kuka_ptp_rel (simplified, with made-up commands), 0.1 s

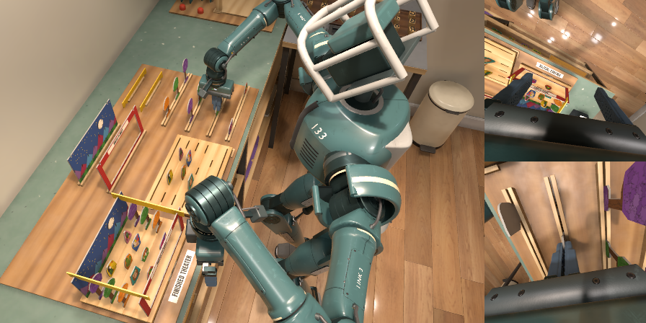R joints 103 71 -121 116 -95 71 -31, 381 -332 60, 0 0 -100, 97 -25 0, 2. L joints 123 71 -92 114 -67 112 -133, 350 327 328, 0 0 -100, 0 100 0, 110. Torso joints 375. Base. Camera 314 617 1046, -2 -58 -81, -100 -1 4

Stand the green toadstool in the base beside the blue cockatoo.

R: PTP_REL {A1 1.02, A2 0.28, A3 0.84, A4 0.41, A5 0.96, A6 1.56, A7 -0.10}
R: GRIP(0.0)
